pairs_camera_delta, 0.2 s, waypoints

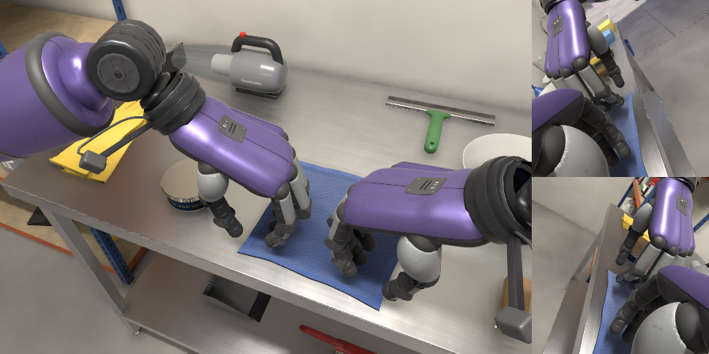R 164 151 616, 4 68 73, -75 -47 47, 41, tips 26 48 218, 37 116 220, 7 115 219, -22 117 213, -48 121 191. L -20 90 686, 5 68 73, -98 -12 17, 41, tips 26 -48 218, 37 -115 219, 7 -116 219, -22 -117 213, -48 -120 191. Camera 620, -4 -69 -73

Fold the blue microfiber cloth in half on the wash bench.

R: position x=+2 y=+12 z=+12 thumb thumb_x=+0 thumb_y=+0 thumb_z=+0 index index_x=+0 index_y=-1 index_z=-1 middle middle_x=+0 middle_y=+0 middle_z=+0 ring ring_x=+0 ring_y=+0 ring_z=+0 little little_x=+0 little_y=+0 little_z=+0 | L: position x=-1 y=+12 z=+13 grip=+1 thumb thumb_x=+0 thumb_y=+0 thumb_z=+0 index index_x=+0 index_y=+0 index_z=+0 middle middle_x=+0 middle_y=+0 middle_z=+0 ring ring_x=+0 ring_y=+0 ring_z=+0 little little_x=+0 little_y=+0 little_z=+0
